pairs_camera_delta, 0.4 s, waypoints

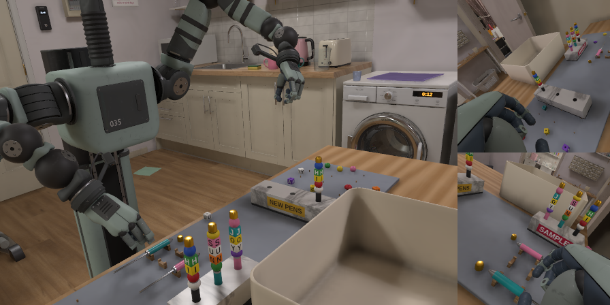R -162 164 670, 36 73 58, 74 16 -65, 14, tips 14 21 91, 14 58 92, 5 36 62, -8 34 55. L 144 -130 945, -25 95 19, -38 -27 88, 12, tips 14 -22 91, 14 -57 92, 5 -37 63, -8 -34 56. Base. Camera 410, -8 -94 -32

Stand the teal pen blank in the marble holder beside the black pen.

R: position x=+18 y=+14 z=+13 rotation rx=+0.1 ry=+0.4 rz=+0.2 grip=+1 thumb thumb_x=+0 thumb_y=+0 thumb_z=+0 index index_x=+0 index_y=-1 index_z=+0 middle middle_x=+0 middle_y=+0 middle_z=+0 ring ring_x=+0 ring_y=+0 ring_z=+0 | L: position x=+2 y=+0 z=+0 rotation rx=-0.1 ry=+0.0 rz=+0.1 grip=+1 thumb thumb_x=+0 thumb_y=+0 thumb_z=+0 index index_x=+0 index_y=+0 index_z=+0 middle middle_x=+0 middle_y=+0 middle_z=+0 ring ring_x=+0 ring_y=+0 ring_z=+0 | base forward=+0 left=+0 turn_left=+0.0
